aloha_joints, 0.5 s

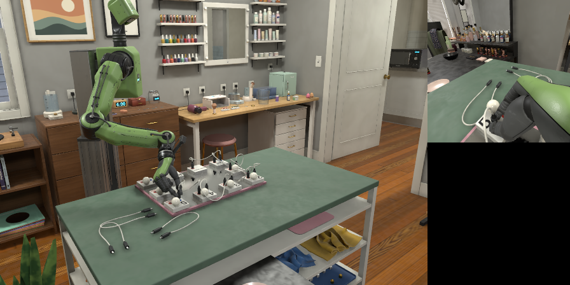R joints -13 54 95 -82 148, 385 -606 895, 52 -34 -78, -53 -85 2, 1, tips 17 35 124, 16 56 125, 7 45 63, -10 43 55. Torso joints 765. Base. Camera 563 -1697 1415, -4 96 -29, 100 3 -2
[-0.233, 0.935, 1.662, -1.423, 2.588, 0.01, 0.017, 0.035, 0.124, 0.016, 0.056, 0.125, 0.007, 0.045, 0.063, -0.010, 0.043, 0.055, 0.765, 0.000, 0.000, 0.000]

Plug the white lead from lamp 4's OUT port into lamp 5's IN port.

[-0.237, 0.936, 1.657, -1.406, 2.584, 0.00, 0.017, 0.046, 0.120, 0.018, 0.045, 0.121, 0.007, 0.045, 0.063, -0.010, 0.043, 0.055, 0.765, 0.000, 0.000, 0.000]
